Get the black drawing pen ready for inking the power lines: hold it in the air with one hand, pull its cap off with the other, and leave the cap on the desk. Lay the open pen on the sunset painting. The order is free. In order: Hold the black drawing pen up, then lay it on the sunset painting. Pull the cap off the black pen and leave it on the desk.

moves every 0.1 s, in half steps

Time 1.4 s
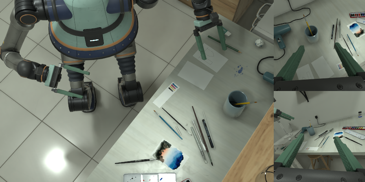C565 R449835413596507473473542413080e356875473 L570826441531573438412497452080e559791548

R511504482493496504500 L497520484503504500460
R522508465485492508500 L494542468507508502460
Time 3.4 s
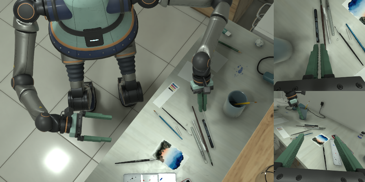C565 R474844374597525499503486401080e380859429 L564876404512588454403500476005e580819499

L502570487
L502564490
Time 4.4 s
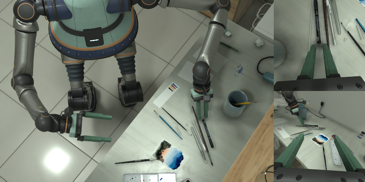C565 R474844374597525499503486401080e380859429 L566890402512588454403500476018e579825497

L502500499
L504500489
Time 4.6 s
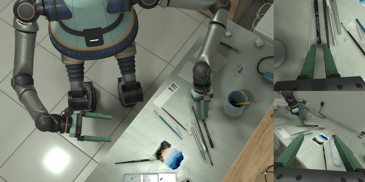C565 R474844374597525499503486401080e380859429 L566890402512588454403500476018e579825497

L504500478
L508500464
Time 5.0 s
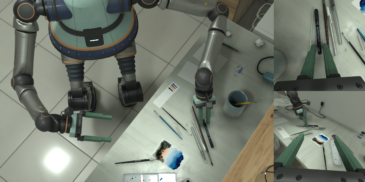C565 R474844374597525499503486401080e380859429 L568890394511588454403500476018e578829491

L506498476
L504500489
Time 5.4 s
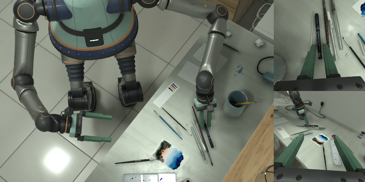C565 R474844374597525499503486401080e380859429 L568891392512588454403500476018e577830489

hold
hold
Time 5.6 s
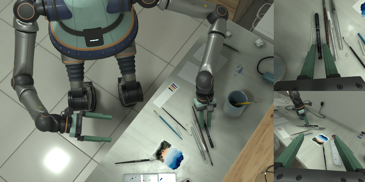C565 R474844374597525499503486401080e380859429 L568891392512588454403500476018e577830489

L500500500500500500482
hold
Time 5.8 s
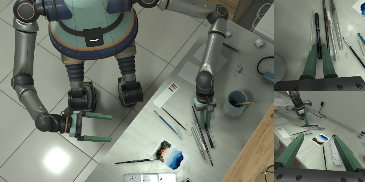C565 R474844374597525499503486401080e380859429 L568891392512588454403500476012e577830489

hold
hold
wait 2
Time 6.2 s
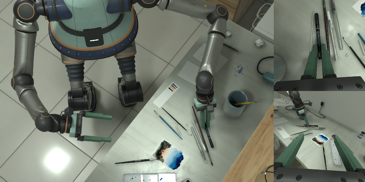C565 R474844374597525499503486401080e380859429 L568891392512588454403500476009e577830489

R501502502496496501500 L497482500
R504504502490494504500 L490464501500504497500
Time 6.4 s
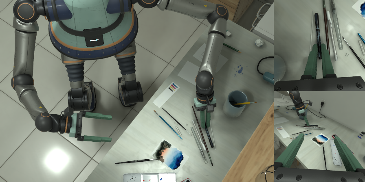C565 R474844374597526499503485401080e381859429 L568890392512588454403500476009e577829489

R507508502481490509500 L469446501499514493500
R508510503475484514500e514484485 L448438501498522489500
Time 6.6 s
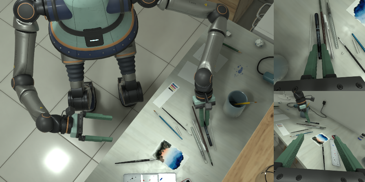C565 R475845374596528502508478403080e381858428 L565884392512587453402502480009e578828489

R508510503472482514500 L431442500498530486500
R511512504471482515500 L422458499497534484500
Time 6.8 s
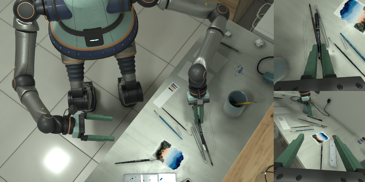C565 R476846375594534505516469406080e383856426 L558877392511586451401508491009e578827487

R510514502471480515500 L419472499497534484500
R510510502469480514460 L419478499498534483500
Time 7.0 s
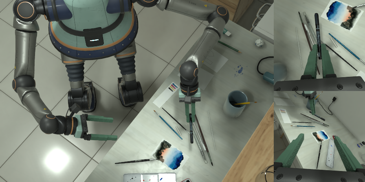C565 R477848375592538507523462410080e384854424 L551874392510585449401512501009e577828485

R510512502469482514460 L419482502498534483500
R510512502469482516460 L418482500498536483500
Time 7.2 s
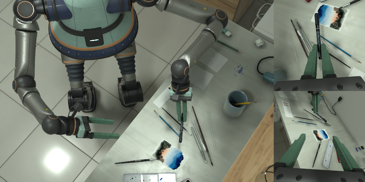C565 R478849375589545509533451419068e385851422 L540872392509584447403521516009e576829481

R511512501471480515466 L419484499497536484500
R513516502471480515500 L418484500497534484500
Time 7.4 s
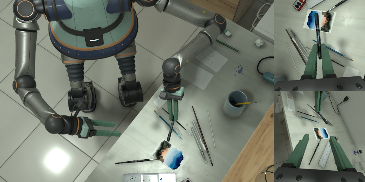C565 R479850375585551510542445428050e387849420 L531870392507583445408527529009e574831477

R520522504471482515500 L419482502497534484500
R527526503472482514500 L419482502498534483500
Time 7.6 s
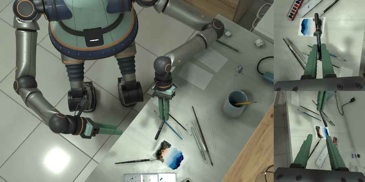C565 R481853376581557510550440438034e388847419 L522868392505582443414533540009e571832472

R531528502477486510500 L426484501497532484500
R531528502482490507500 L433486500498528486500
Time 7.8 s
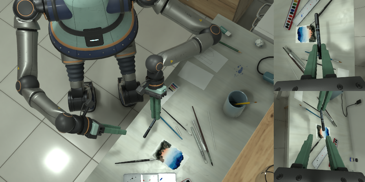C565 R484856376578561510556436447034e391846418 L514866392503581442422539550009e568833467

R523520502491494505500 L456490501499520490500
R514512501495498504500 L476496500499510496500
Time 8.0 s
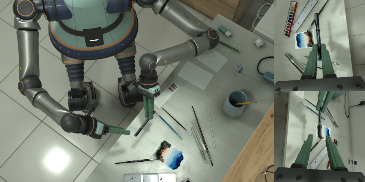C565 R487858376577563509559436451034e393845418 L508865392502581441428542556009e566833463

L492500499500504500500
hold
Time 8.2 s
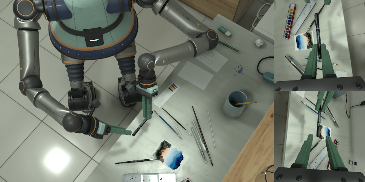C565 R488859376576564509559436452034e394845418 L507865392501581441429542557009e566833462

hold
R500500500 L500500500
R501502502
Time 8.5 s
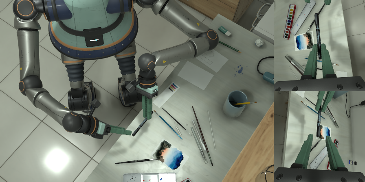C565 R488859376576564509559436452034e394845418 L507865392501581441429542557009e566833462

R508508503
R518514505498500501488
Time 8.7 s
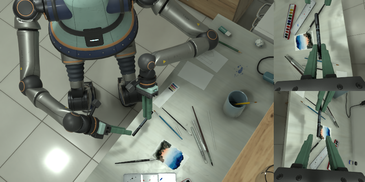C565 R488860377576564509559436451034e394846418 L507865392501581441429542557009e566833462

R526522509
R529526509498498501500
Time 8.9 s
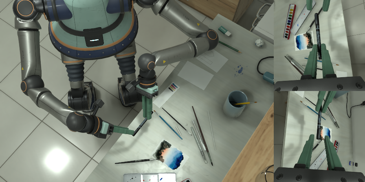C565 R491862378576564508560436452022e396846419 L507865392501581441429542557009e566833462

R524524506
R515514502
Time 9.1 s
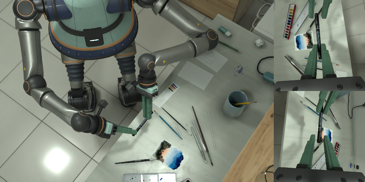C565 R494864378576565509560436453022e398847419 L507865392501581441429542557009e566833462

R506506500
hold
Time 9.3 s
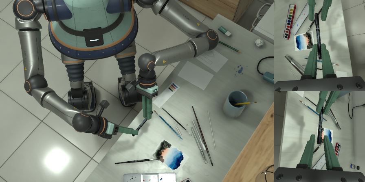C565 R495865378576565509560436453022e398847419 L507865392501581441429542557009e566833462

hold
R500500500499500498478
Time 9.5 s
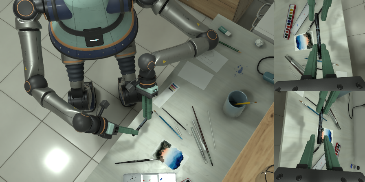C565 R495865378576565509560436453022e398847419 L507865392501581441429542557009e566833462

hold
hold
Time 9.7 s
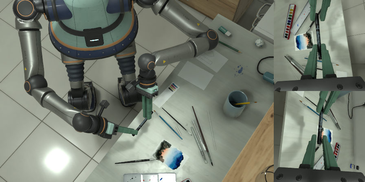C565 R495865378576564508560435453011e398847419 L507865392501581441429542557009e566833462

hold
hold
hold
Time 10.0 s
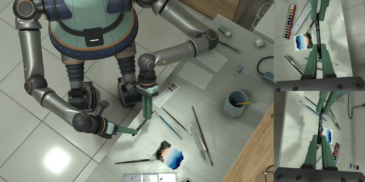C565 R495865378576564508560435453010e398847419 L507865392501581441429542557009e566833462

R496500495
R492500491
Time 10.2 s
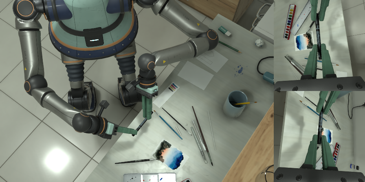C565 R495865378576564509560435453010e398847419 L507865392501581441429542557009e566833462

R484500479
R474500467
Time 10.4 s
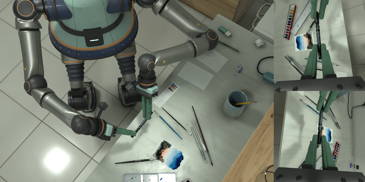C565 R493866375576564508560435453010e398847419 L507865392501581441429542557009e566833462

R467500460
R471500464
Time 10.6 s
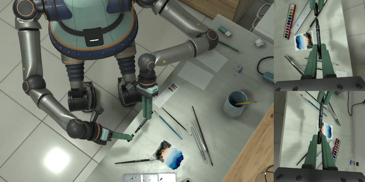C565 R490865371576564508560435453010e397845418 L507865392501581441429542557009e566833462

R479500473
R488500484
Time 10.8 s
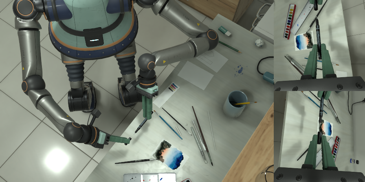C565 R488865369576564509560435453010e397844417 L507865392501581441429542557009e566833462

hold
R499500498
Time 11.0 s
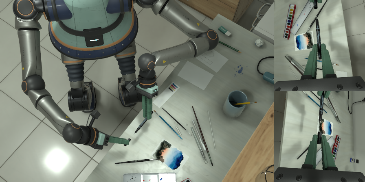C565 R487865368576564508560435453010e397843417 L507865392501581441429542557009e566833462

hold
hold
R503502503504506502500 L503502497500496500500
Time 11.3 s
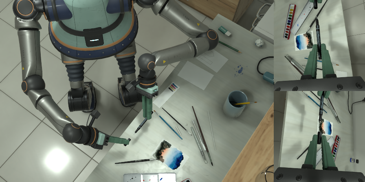C565 R487865368576564508560435453010e397843417 L507865392501581441429542557009e566833462

R505506503508514503500 L508506491501490504500
R511512504512522505500e502518509 L512512484501484507500
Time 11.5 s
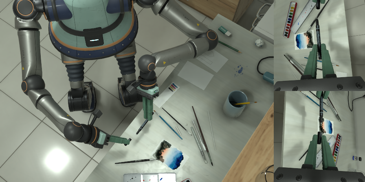C565 R488866369575565506558438446010e397844417 L508866391502581442426540553009e565834462

R514516507517528504500 L517516480501478510500
R516516510520532504500 L520516477501474513500
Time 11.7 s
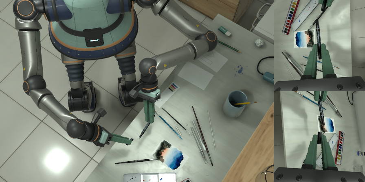C565 R490868370575566501552443436010e397847419 L510868388504582443420537547009e565835462

R515516508519532507500 L519516476501474513500
R515518508519532507500 L519516476501476513500
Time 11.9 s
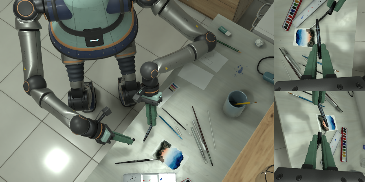C565 R491870371573569497545449426010e397848419 L512870386506582443414533539009e564836461

R515518508521532506500 L520518477502476511500
R515518508520532504500 L520518477502474511500
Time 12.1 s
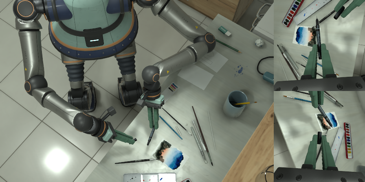C565 R493872371571570494536456418010e398849420 L514872383507583445409528531009e564837461

R515518508520532504500 L520516477501474513500
R516516510521532506500 L518516479501476513500
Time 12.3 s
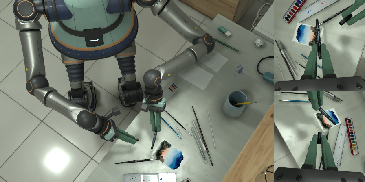C565 R495874372569572490526463411010e399850421 L517873381508584446405524522009e563838461

R516518510521534506500 L517516477502476511500
R515518508519534507500 L519518476502474511500
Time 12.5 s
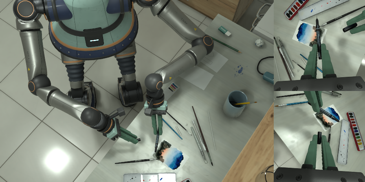C565 R496876373565575487515470406010e401850421 L519875378510584447403519513009e562839460

R514518509521532506500 L520518477502474511500
R514516509521532506500e528506510 L520518477501476513500
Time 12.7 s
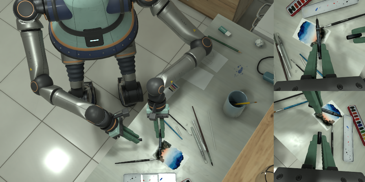C565 R498878374562577485504478403010e403851422 L521877376511585449401515503009e560840459

R514518509521532506500 L517516477501476513500
R514518509519534507500 L518516479502474511500
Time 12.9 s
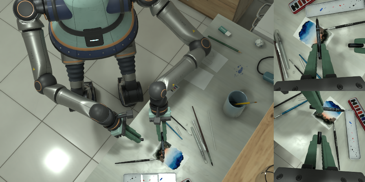C565 R499879375558580484493485401010e406851423 L523879373511586450401510494009e559841458

R514520509519534507500 L518518479502476511500
R514522509518532505500 L518520479502476511500
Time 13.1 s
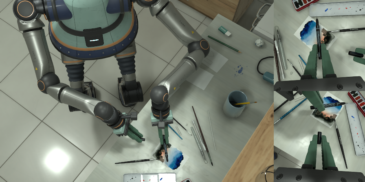C565 R501882376554582482480492402010e409851424 L525881371512587452401505485009e558842457

R511526509517528504500 L517524480501478510500
R509534508514522504500 L512532484499482508500
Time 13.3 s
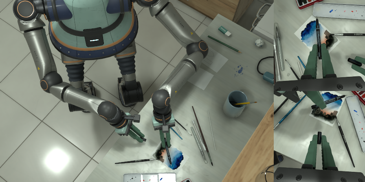C565 R502885377551584482471497404010e412851425 L527884369513588454403502477009e557843456

R507538505510516502500 L509538489500488506500
R503532503504508502500 L503532495
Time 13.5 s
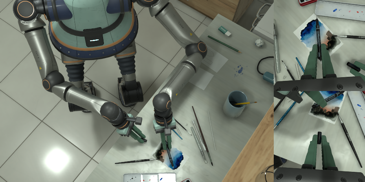C565 R503889378549585482466500406010e414852426 L528888368513588454404500474009e556844456

R500524500 L499524498
R500512500 L500514500500500500500
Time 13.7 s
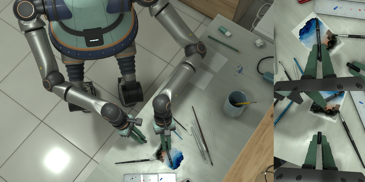C565 R503890378549585482466500406010e414853426 L527890368513588454404500474009e555845457

R500506500
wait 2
R500504500 L500502500
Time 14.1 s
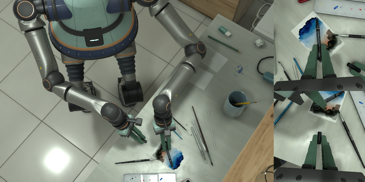C565 R503890378549585482466500406010e414853426 L527891368513588454404500474009e555845457

R500502500 L500506500
R500500500
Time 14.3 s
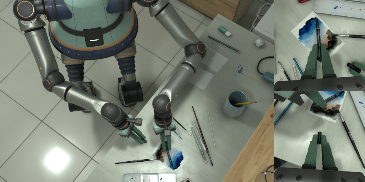C565 R503890378549585482466500406010e414853426 L527891368513588454404500474009e555845457

R500500500500500500518 L500504500500500500513
hold
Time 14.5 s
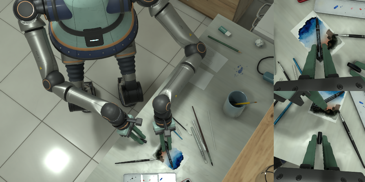C565 R503891378549585482466500406019e414853426 L527891368513588454404500474019e555845457

hold
hold
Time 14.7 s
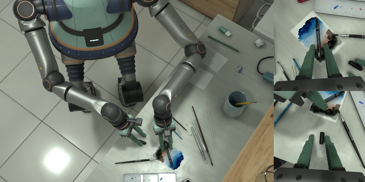C565 R503891378549585482466500406028e414853426 L527891368513588454404500474022e555846457

hold
R500498500 L500498500
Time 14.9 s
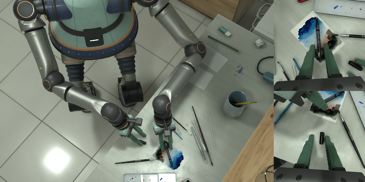C565 R503890378549585482466500406028e414853426 L527891368513588454404500474022e555846457

R500492500 L500492500
R498472501 L501474502
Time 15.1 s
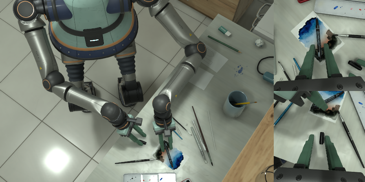C565 R502889378549585482466500406028e414853426 L527890368513588454404500474022e555845457

R494452502 L500452506
R481428506 L496426517
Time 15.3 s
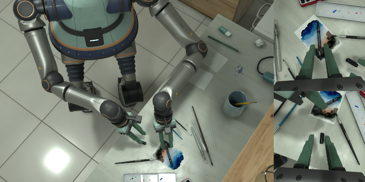C565 R502883378549585482466500406028e413851425 L527884369513588454404500474022e556844456

R470410511500498500540e483484483 L491408529500500500540
R461408516500498500540e480484483 L490406538502500499540
